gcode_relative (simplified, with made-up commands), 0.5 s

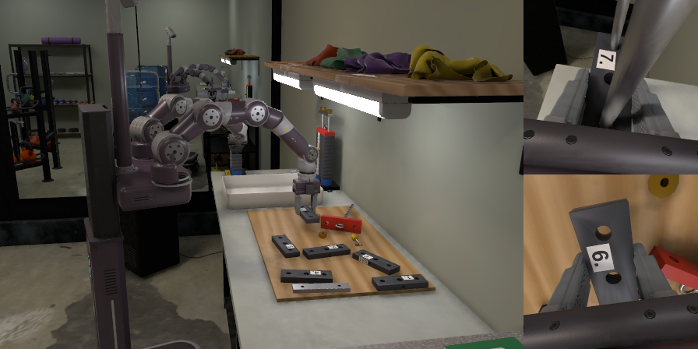R 568 -191 75, -1 0 -100, 98 -21 -1, 50. L 602 605 175, 23 83 -51, 96 -28 -2, 50. Base. Camera -273 -1617 662, 40 88 -26, 91 -42 0

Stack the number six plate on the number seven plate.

T1 G91 G1 X0.0 Y0.0 Z0.0 A0.0 B0.0 C0.0 S39.9
T2 G91 G1 X-0.4 Y-0.2 Z-9.8 A0.0 B0.0 C0.0 S39.4
